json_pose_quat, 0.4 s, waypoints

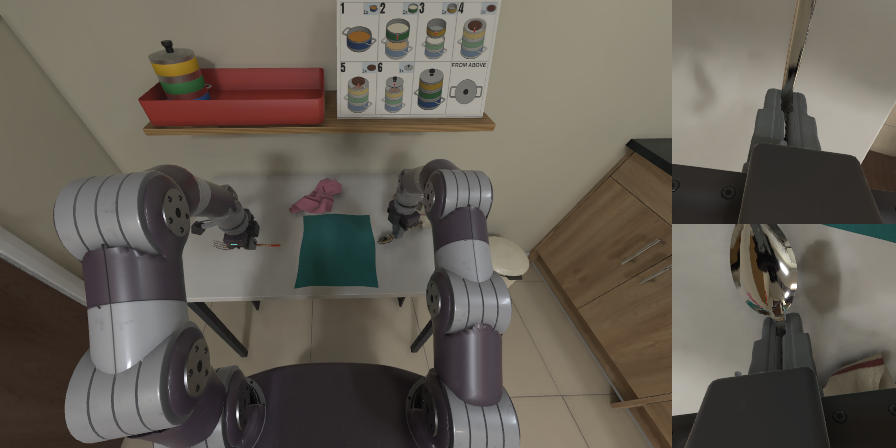R 562 -209 35, 0 -1 -100, 88 47 0, 5. L 463 247 107, 24 0 -97, -97 0 -24, 7. Base. Head 0 48. Camera 22 0 686, 67 0 -74, 0 -100 0
{"right": {"position": [0.562, -0.209, 0.035], "rotation": [0.003, 0.516, 0.857, -0.002], "gripper": 0.005}, "left": {"position": [0.463, 0.247, 0.107], "rotation": [0.086, -0.701, 0.703, -0.084], "gripper": 0.007}, "base": [0.000, 0.000, 0.000], "head": [-0.001, 0.838]}

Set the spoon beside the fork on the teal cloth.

{"right": {"position": [0.498, -0.068, 0.050], "rotation": [0.006, 0.652, 0.758, 0.000], "gripper": 0.000}, "left": {"gripper": 0.004}}
